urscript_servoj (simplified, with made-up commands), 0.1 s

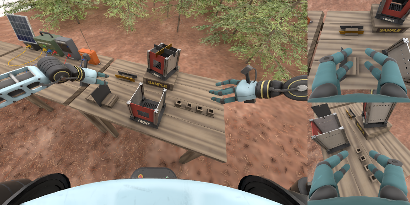R joints 61 104 -63 129 -63 39 -121, 445 -280 256, 54 54 -64, 71 -71 0, 46, tips 19 -31 131, 19 31 131, -19 31 131, -19 -30 131. L joints 100 77 -102 115 -107 45 -64, 564 283 227, 66 -24 -71, -34 -94 0, 28, tips 18 22 131, 19 -22 131, -19 -22 131, -19 22 131. Torso joints 704. Base. Camera 126 0 596, 60 1 -80, 1 -100 0
right: servoj([1.0732, 1.8152, -1.1077, 2.2503, -1.0928, 0.6744, -2.1076])
right: rq_move(150)
right: set_thumb([0.019, -0.031, 0.131])
right: set_index([0.019, 0.031, 0.131])
right: set_middle([-0.019, 0.031, 0.131])
right: set_ring([-0.019, -0.030, 0.131])
left: servoj([1.7458, 1.3458, -1.7889, 2.0044, -1.8679, 0.7798, -1.1211])
left: rq_move(191)
left: set_thumb([0.018, 0.022, 0.131])
left: set_index([0.019, -0.022, 0.131])
left: set_middle([-0.019, -0.022, 0.131])
left: set_ring([-0.019, 0.022, 0.131])
set_torso([0.704])
set_base([0.000, 0.000, 0.0000])

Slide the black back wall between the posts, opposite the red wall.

right: servoj([1.0725, 1.8148, -1.1078, 2.2502, -1.0942, 0.6741, -2.1068])
right: rq_move(149)
right: set_thumb([0.019, -0.032, 0.131])
left: servoj([1.6858, 1.3867, -1.7993, 1.8413, -1.7130, 0.6737, -1.3929])
left: set_thumb([0.018, 0.023, 0.131])
left: set_index([0.019, -0.023, 0.130])
left: set_middle([-0.019, -0.023, 0.131])
left: set_ring([-0.019, 0.023, 0.131])
